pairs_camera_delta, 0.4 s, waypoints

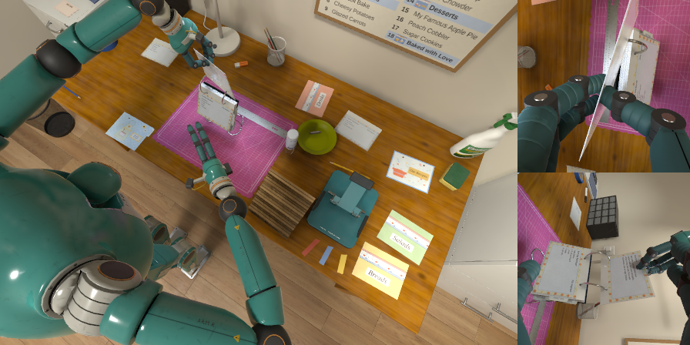R -173 -84 741, -46 -76 45, 1 -51 -86, 120, tips 0 -69 145, 12 68 146, -12 68 147. L -161 -345 786, 40 24 88, -49 87 -1, 0, tips 0 3 143, 12 -2 144, -12 -6 146. Base. Camera 948, -1 -35 -94

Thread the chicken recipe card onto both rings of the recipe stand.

R: position x=+0 y=+0 z=+0 grip=-1 index index_x=+0 index_y=+0 index_z=+0 middle middle_x=+0 middle_y=+0 middle_z=+1 | L: position x=+12 y=-15 z=+3 rotation rx=+0.1 ry=+0.0 rz=-0.1 thumb thumb_x=+0 thumb_y=-10 thumb_z=-5 index index_x=+0 index_y=+7 index_z=-4 middle middle_x=+0 middle_y=+12 middle_z=-5
